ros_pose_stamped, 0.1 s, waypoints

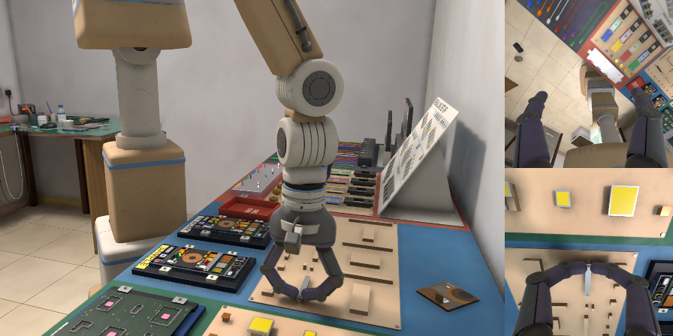R 114 -602 808, 0 0 -100, -72 69 0, 3, tips 0 -10 130, 0 9 131. L 397 99 1287, 0 0 -100, 0 -100 0, 126, tips 0 75 146, 0 -74 147. Base. Camera -168 -1044 1145, 41 88 -26, 91 -42 0
right_pose: {position: {x: 0.1140, y: -0.6021, z: 0.8078}, orientation: {x: 0.394, y: -0.919, z: -0.002, w: 0.001}}
right_gripper: {position: 0.0032}
right_thumb: {thumb_x: 0.0000, thumb_y: -0.0104, thumb_z: 0.1298}
right_index: {index_x: 0.0000, index_y: 0.0094, index_z: 0.1306}
left_pose: {position: {x: 0.3967, y: 0.0994, z: 1.2869}, orientation: {x: -1.000, y: 0.000, z: 0.001, w: 0.001}}
left_gripper: {position: 0.1261}
left_thumb: {thumb_x: 0.0000, thumb_y: 0.0746, thumb_z: 0.1460}
left_index: {index_x: 0.0000, index_y: -0.0740, index_z: 0.1466}
base: {forward: 0.0000, left: 0.0000, turn_left: 0.000}

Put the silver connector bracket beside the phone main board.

right_pose: {position: {x: 0.1144, y: -0.6024, z: 0.8073}, orientation: {x: 0.398, y: -0.917, z: -0.001, w: 0.002}}
right_gripper: {position: 0.0000}
right_thumb: {thumb_x: 0.0000, thumb_y: -0.0100, thumb_z: 0.1298}
right_index: {index_x: 0.0000, index_y: 0.0074, index_z: 0.1306}
left_pose: {position: {x: 0.3968, y: 0.0996, z: 1.2868}, orientation: {x: -1.000, y: 0.000, z: 0.000, w: 0.000}}
